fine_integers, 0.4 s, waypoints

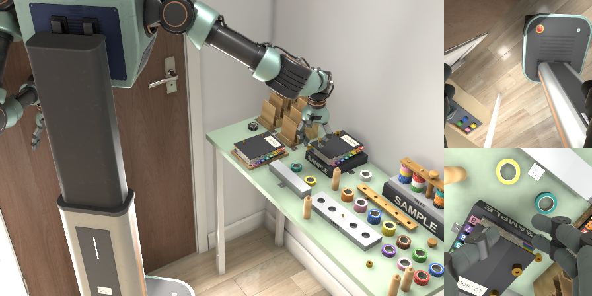R 315 -604 131, 0 -1 -100, 20 98 -1, 32, tips 0 -27 145, 12 22 146, -12 22 146. L 142 243 138, -1 1 -100, -2 -100 -1, 126, tips 0 75 145, 12 -74 147, -12 -74 147. Base. Camera -1233 -597 1206, 80 16 -58, 18 -98 -2
31516,-60407,13149,-3101,-31254,87,3193,0,-2739,14531,1152,2154,14645,-1152,2173,14631,14178,24337,13780,-31329,337,143,12610,0,7515,14544,1151,-7409,14653,-1152,-7409,14653,0,0,0

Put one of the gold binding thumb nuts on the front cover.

31294,-60552,13107,-3107,-31262,86,2993,0,-2468,14539,1151,2242,14654,-1151,2238,14640,13939,24199,13860,-31313,334,98,12610,0,7516,14543,1151,-7410,14652,-1152,-7410,14652,-5903,-4669,-996
